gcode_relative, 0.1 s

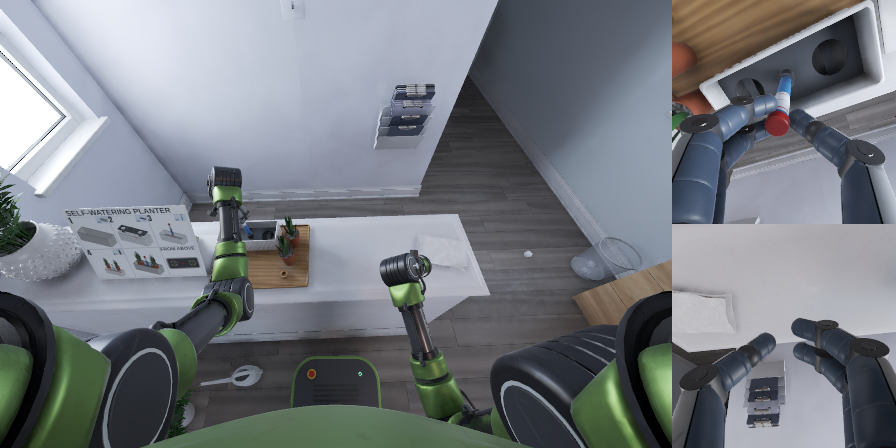R 446 -227 170, 50 0 -87, 0 100 0, 13, tips 0 -16 145, 12 15 146, -12 15 146. L 627 364 178, -3 -7 -100, 46 88 -8, 9, tips 0 12 144, 12 -14 146, -12 -14 147. Base. Head 0 56. Camera 105 1 910, 56 0 -83, 0 -100 0

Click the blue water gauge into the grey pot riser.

T1 G91 G1 X0.0 Y0.0 Z0.0 A0.0 B0.0 C0.0 S13.9
T2 G91 G1 X-16.5 Y-6.1 Z3.8 A-0.5 B-1.4 C0.5 S28.2
T2 M100 (thumb) 0.0 11.9 0.0
T2 M100 (index) 0.0 -10.8 0.0
T2 M100 (middle) 0.0 -9.7 0.0
